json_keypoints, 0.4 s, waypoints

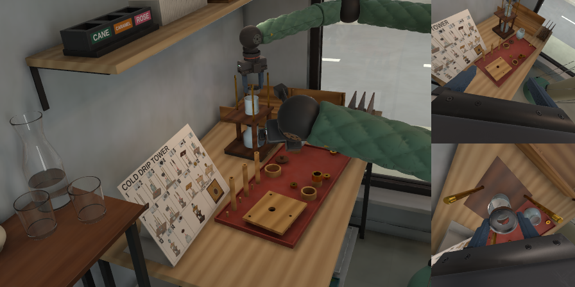R 929 -197 288, -1 0 -100, -82 -58 0, 58. L 760 486 431, 17 -75 -64, -97 -22 0, 110. Camera 710 1385 927, 21 -85 -49, -98 -20 -9
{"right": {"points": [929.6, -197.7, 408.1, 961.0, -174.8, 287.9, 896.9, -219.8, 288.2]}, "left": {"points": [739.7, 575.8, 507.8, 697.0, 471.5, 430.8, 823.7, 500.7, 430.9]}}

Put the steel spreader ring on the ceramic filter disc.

{"right": {"points": [940.1, -201.5, 393.6, 969.5, -181.0, 273.6, 911.1, -222.1, 273.6]}, "left": {"points": [739.5, 575.9, 508.0, 696.9, 471.6, 431.0, 823.6, 500.8, 431.0]}}
